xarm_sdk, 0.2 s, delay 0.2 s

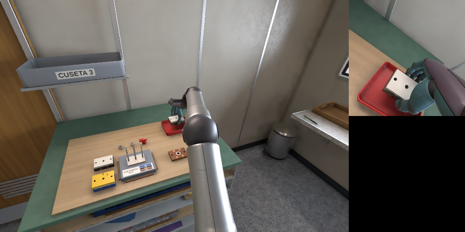R 780 -163 74, 2 10 -100, 100 7 2, 53, tips 15 11 125, 21 80 126, 4 79 126, -13 78 122, -28 75 110. Base. Camera 27 122 625, 78 -29 -55, -34 -94 0
arm.set_servo_cartesian([780.1, -162.9, 74.3, 178.6, -5.4, 94.3])
arm.set_gripper_position(473)
arm.move_thumb(15.3, 10.9, 124.6)
arm.move_index(21.1, 79.8, 125.7)
arm.move_middle(3.7, 79.0, 125.8)
arm.move_ring(-12.9, 78.2, 121.8)
arm.move_little(-27.8, 75.1, 109.5)
base.move(0.0, 0.0, 0.0)

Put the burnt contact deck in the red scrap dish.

arm.set_servo_cartesian([773.7, -164.7, 30.4, 178.7, -5.4, 94.3])
arm.set_gripper_position(345)
arm.move_thumb(15.4, 24.8, 123.6)
arm.move_index(21.0, 72.1, 125.1)
arm.move_middle(3.8, 74.4, 125.1)
arm.move_ring(-12.8, 76.6, 121.6)
arm.move_little(-27.7, 74.9, 109.5)
base.move(0.1, 0.0, 0.0)
